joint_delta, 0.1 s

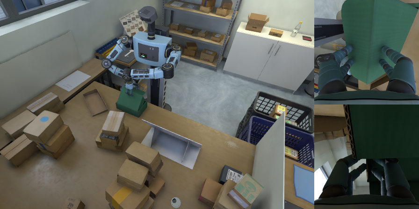R joints 48 34 -117 115 -51 -105 25, 419 -116 110, 100 -7 -2, 7 100 3, 0, tips 18 -7 131, 19 7 130, -19 8 131, -19 -6 130. L joints 90 12 -96 84 104 -89 -111, 417 -11 175, -24 1 -97, 97 -3 -24, 64, tips 18 40 131, 19 -40 131, -19 -40 131, -19 40 131. Torso joints 685. Base. Camera 1391 591 1186, -65 -25 -72, -39 92 3

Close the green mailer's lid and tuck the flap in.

R487503510493490509502504t500496500i500504500m500504500r500496500 L489483495478498501491501t500501500i500500500m500500500r500500500 T503 B500500500
